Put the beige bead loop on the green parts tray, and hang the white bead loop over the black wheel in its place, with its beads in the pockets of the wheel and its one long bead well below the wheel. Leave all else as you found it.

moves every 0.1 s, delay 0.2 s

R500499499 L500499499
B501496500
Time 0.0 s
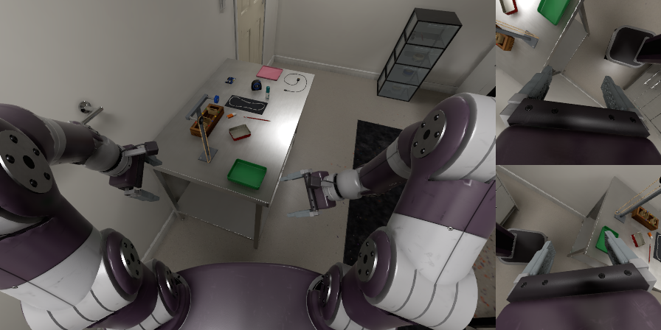C552 R522642329431569521483456588094e552541286 L430628334524594526510524403094e443533269

B502486500
B504472500
B506459499
B507449499
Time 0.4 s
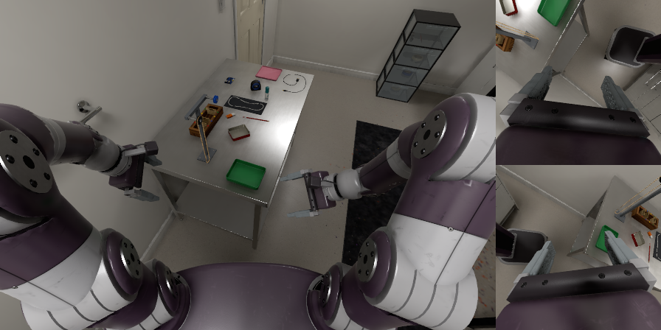C552 R525641329431569521483457588094e557541287 L433629334525593526510524403094e448533270

B508441499
B509437499
B509437499
B509441499
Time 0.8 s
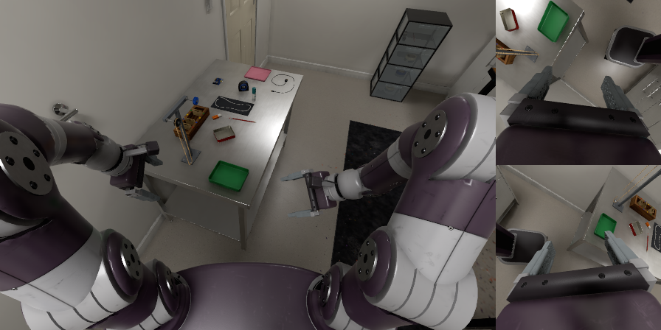C552 R535640332431569522485457589094e565539289 L444626338524594526508524403094e455531273

B508448500
B506458500
B504470500
B502484499
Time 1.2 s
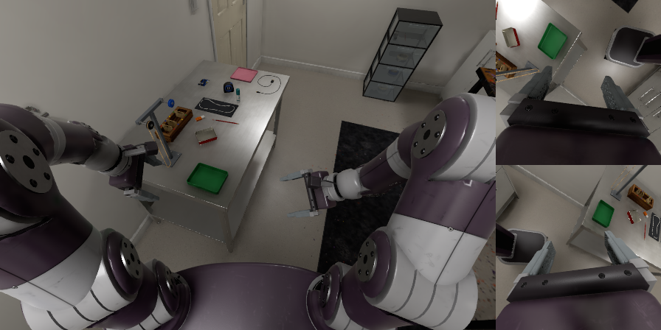C552 R535642330430569521484457589094e564541286 L443628334524594526509524403094e455533270

hold
hold
hold
hold
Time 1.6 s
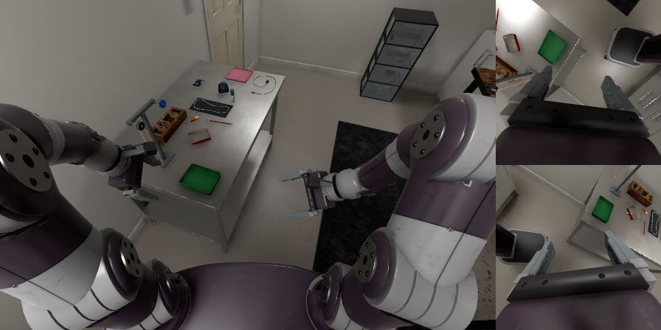C553 R526640330431569521484457589094e556539287 L434627336524594526509524403094e447531271

hold
hold
hold
hold
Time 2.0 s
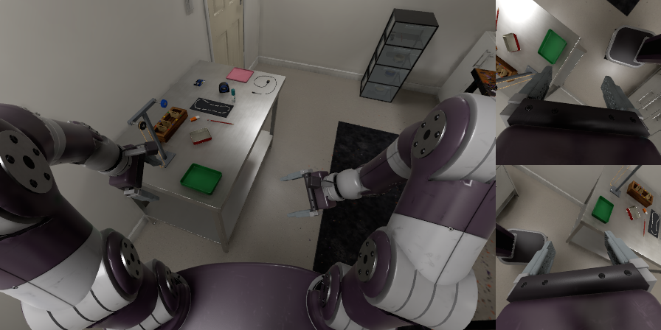C553 R529640330431569522484457589094e558539287 L437626336524594526508524403094e449531271

L499500500500500500476
L498500502500501501500
L497501506500503503500
L494503512501506506500
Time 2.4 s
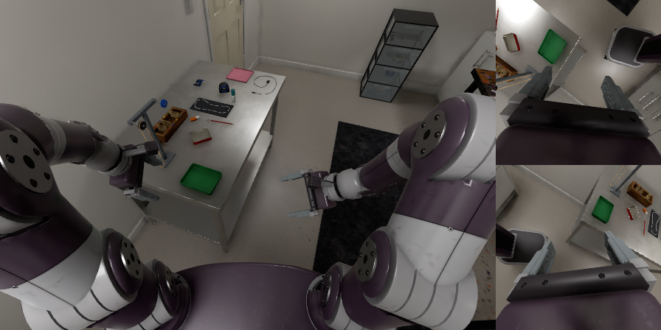C553 R528640330431569522484457589094e558539287 L436627336524594525508524403094e449531272

L490505517501508508500
L487507523501510510500
L485508527502511511500
L484508529502512512500
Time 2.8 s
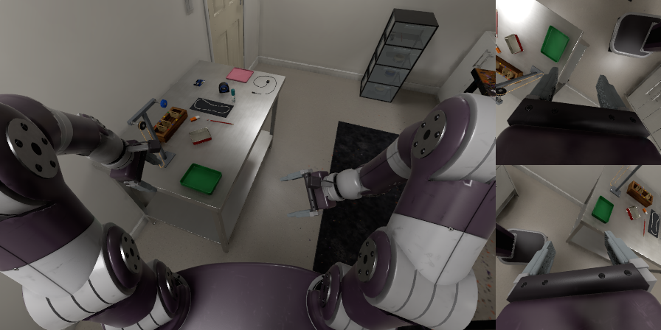C553 R528640330431569522484457589094e558539287 L432629344517596524494525403070e446532279

L484508529502513513500
L484508529502513513500
L484508529502513513500
L484508529502513513500
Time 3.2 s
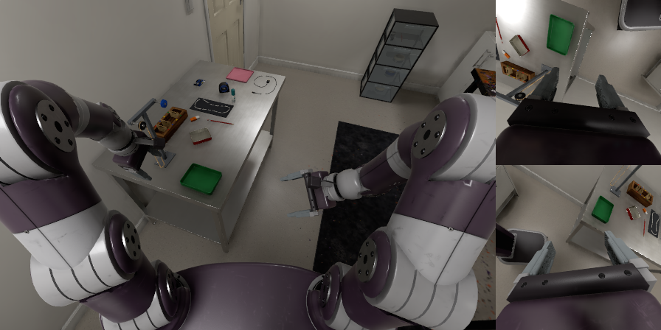C553 R528640330431569522484457589094e558539287 L427632354506597524475524406070e444535286

L484507529502513513500
L483507530502513513500
L483507530502513513500
L484507530502513513500
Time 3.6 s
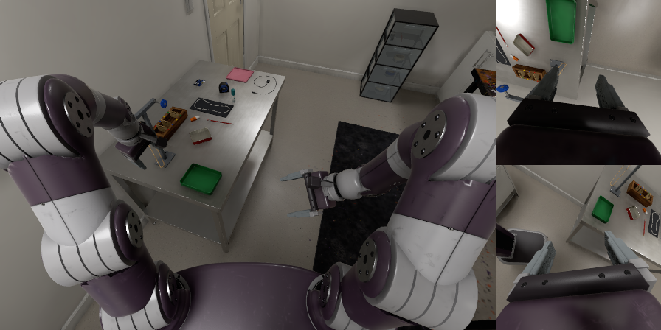C553 R528640330431569522484457589094e558539287 L419637369492596526451519415070e442540299

L484507530502513513500
L484507529502513513500
L485507529502512513500
L487506525502511512500
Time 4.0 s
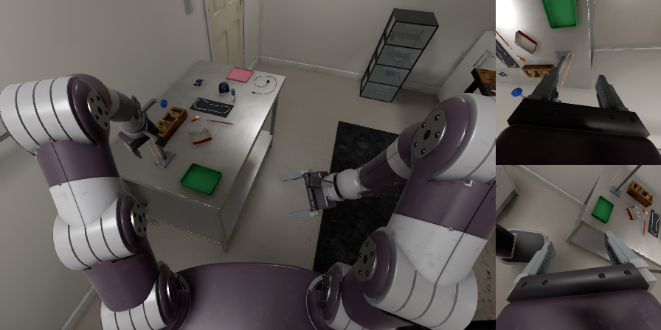C553 R528640330431569522484457589094e558539287 L413640382480593530433510426070e440546308

L489504521502509510500
L492502514502506507500
L495501509502504504500
L497499504501502502500
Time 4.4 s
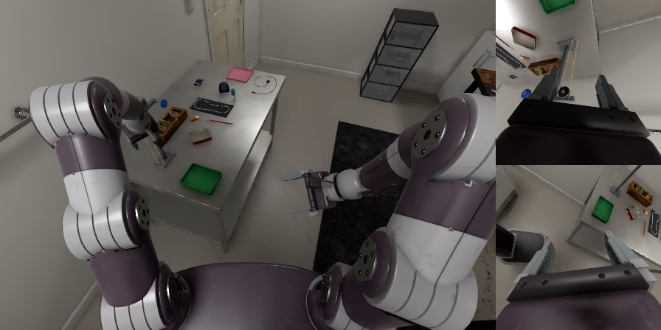C553 R528640330431569522484457589094e558539287 L408643391472589535423501436070e439551314

L499499500500501501500
hold
hold
L500499499
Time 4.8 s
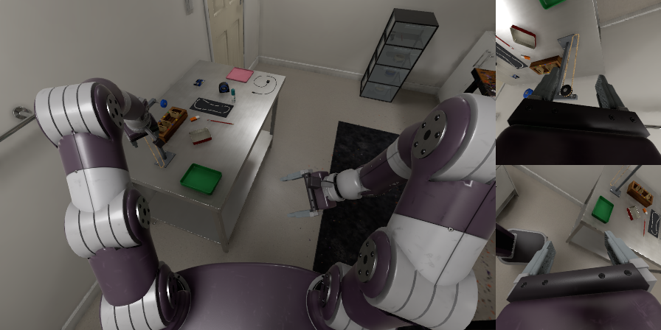C553 R528640330431569522484457589094e558539287 L407643392471589536422500438070e439552315

hold
L500498498
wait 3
L499503502500500500497
L497509505
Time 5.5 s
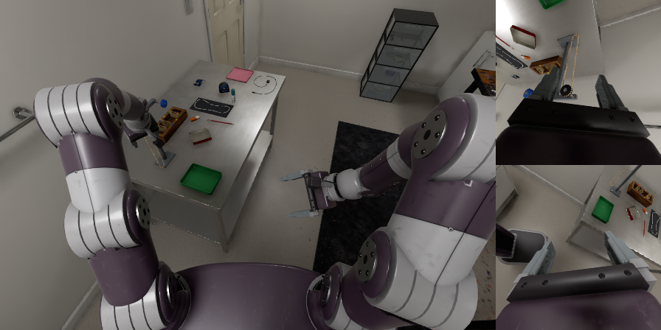C553 R528640330431569522484457589094e558539287 L407643392471589536422500438070e439552315

L493517510501500500497
L491523515
L490526517500500501497
L489526518
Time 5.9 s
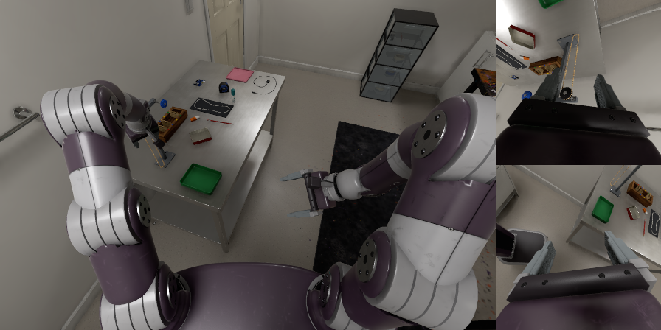C553 R528640330431569522484457589094e558539287 L406647395471589536422500438064e438555318

L488520518501500500497
L487514518
L487508516501500501497
L488505514
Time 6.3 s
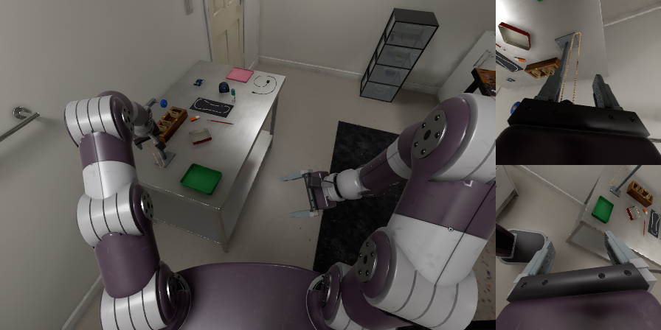C553 R528640330431569522484457589094e558539286 L401658403471589536422500437058e434568327

L491501511501500500497
L494500507
L497500503501500500497
L499499500
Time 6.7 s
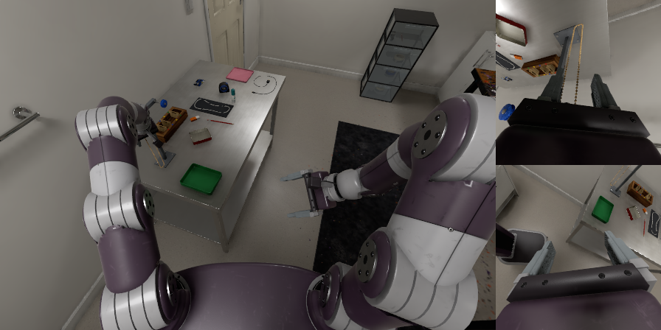C553 R528640330431569522484457589094e558539286 L397661409471589536422500437052e432574330

L501499498500500501497
hold
L501499499500500500497
hold
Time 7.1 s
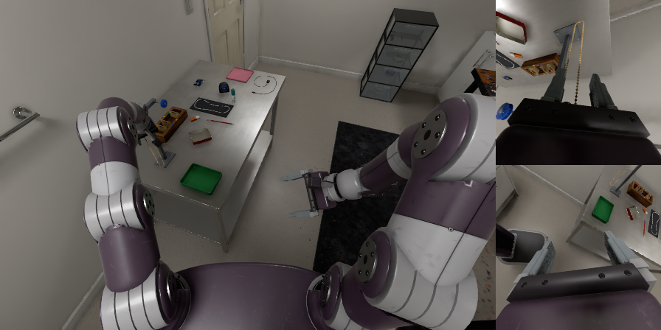C553 R528640330431569522484457589094e558539286 L396661409470588537422500437046e432575330

L500499499500500500497
hold
L500498499501500500497
hold
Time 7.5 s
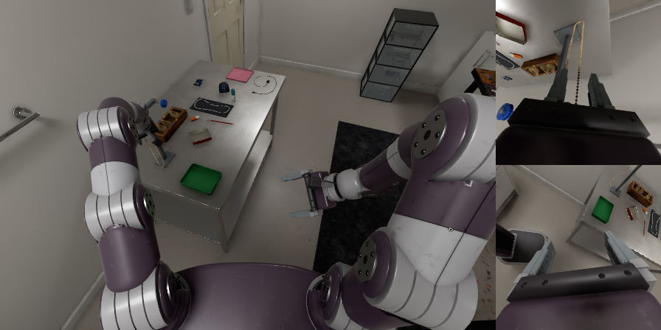C553 R528640330431569521484457589094e558539286 L396661410470588536422500437040e432575331

L501499499500500500497
hold
L501499499500500500497
hold
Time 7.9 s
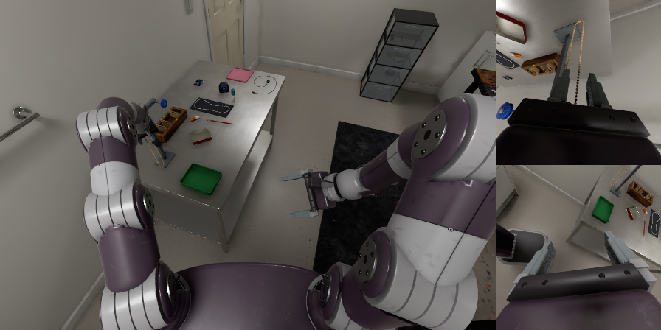C553 R528640330431569522484457589094e558539287 L396661410470588537422500437034e432575331

L500499498500500500497
hold
L500499499500500500497
hold
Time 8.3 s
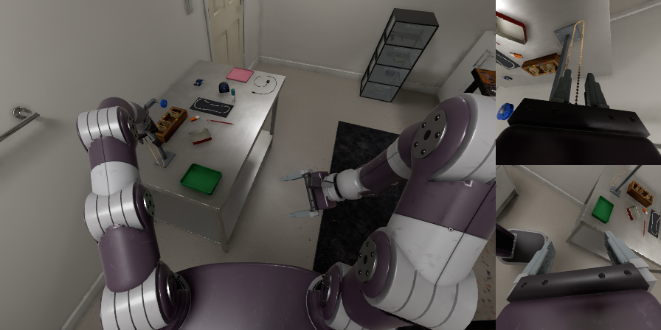C553 R528640330431569522484457589094e558539286 L396661409470588537422500437028e432575330

L501499499500500500497
hold
L501498499500500500497
hold
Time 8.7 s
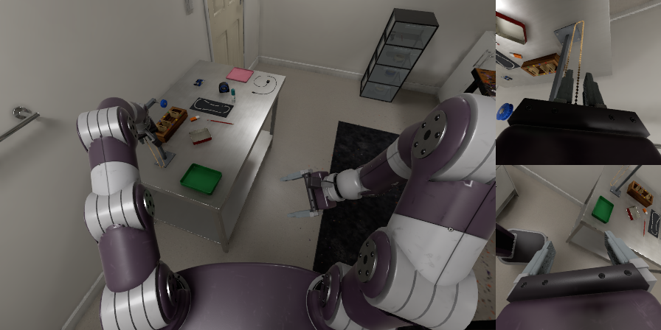C553 R528640330431569522484457589094e558539286 L396661410471588537422500437022e432575331

L500499499500500500497
hold
L500499498500500500497
hold
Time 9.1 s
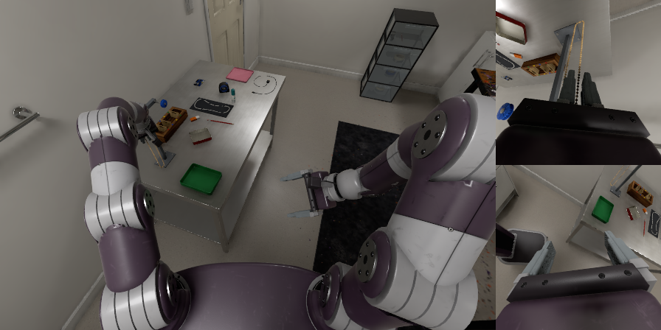C553 R528640330431569522484457589094e558539287 L396661410471588536422500437016e431575331

L501498499501500500497
hold
L500499499500500500497
hold
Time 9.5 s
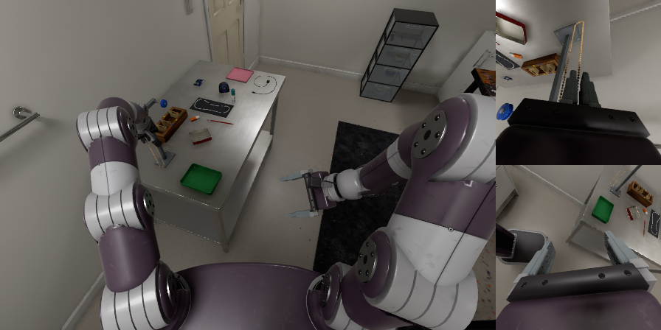C553 R528640330431569522484457589094e558539286 L396661410471588537422500437010e432574330

hold
hold
hold
hold
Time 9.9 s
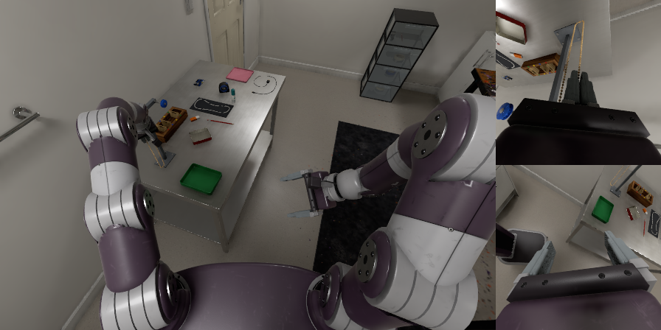C553 R528640330431569522484457589094e558539287 L396661410471588537422500437006e431575331

hold
L502496498
L504492496
L507487494
L509481494
L510475494
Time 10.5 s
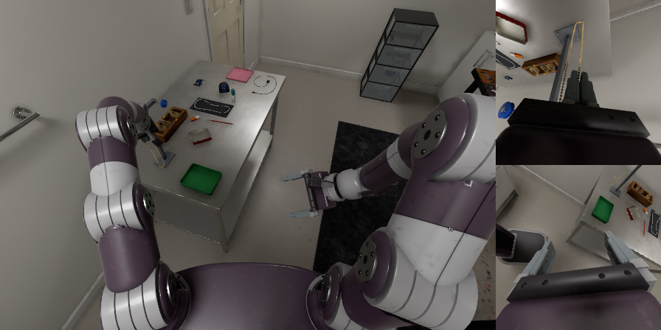C553 R528640330431569521484457589094e558539286 L396660409471588537422500437006e432573330

L511470495
L510466498
L508465501
L508466507
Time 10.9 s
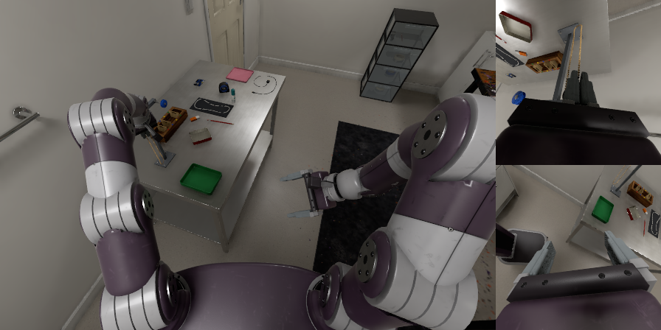C553 R528640330431569521484457589094e558539287 L401649407471588537422500437006e435564325

L509470512
L513474514
L518478512
L524483507500502500500
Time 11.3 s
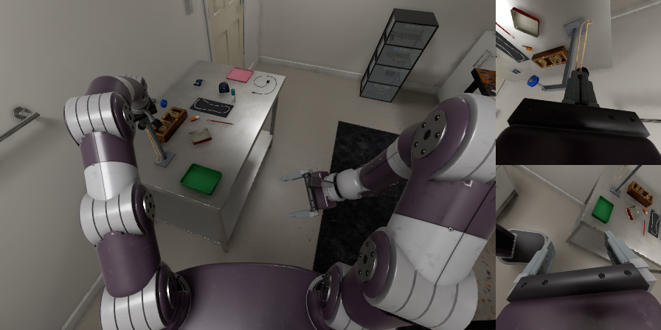C553 R528640330431569522484457589094e558539287 L404635411471588537422500437006e438563325

L527488500500503500500
L529494493499506500500
L529500488498510499500
L527506486497513499500
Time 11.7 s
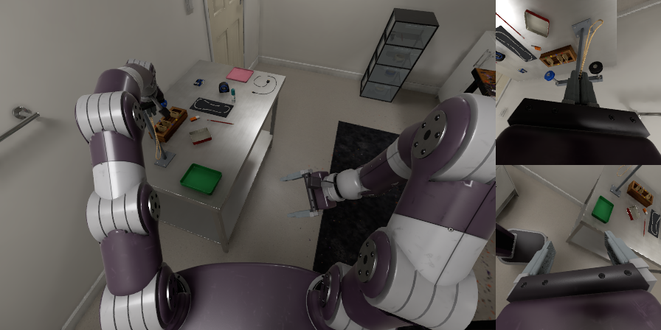C553 R528640330431569521484457589094e558539286 L413630413471588537421500439006e442562325

L525510486496516499500
L524513486496518498500
L523514486496518498500
L522514486495518498500
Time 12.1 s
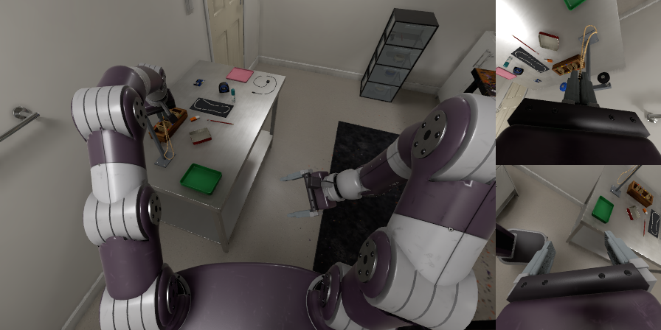C553 R528640330431569521484457589094e558539287 L425633408480590538410498457006e446556320

L521513486495518498500
L518511488496516498500
L515509490497512498500
L511506493498509499500
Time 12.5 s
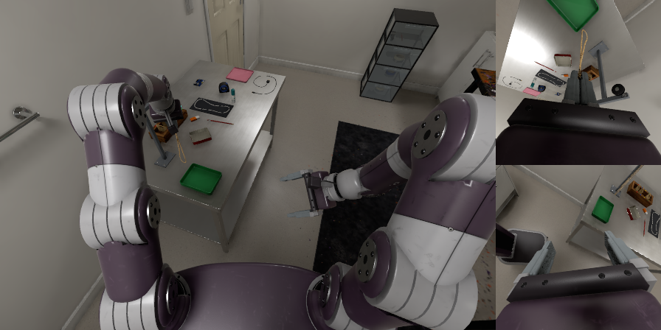C553 R528640330431569521484457589094e558539287 L434638403492593536402499482006e447554319

L507504495499506499500
L504501497
L501499498500501500500
L500499499
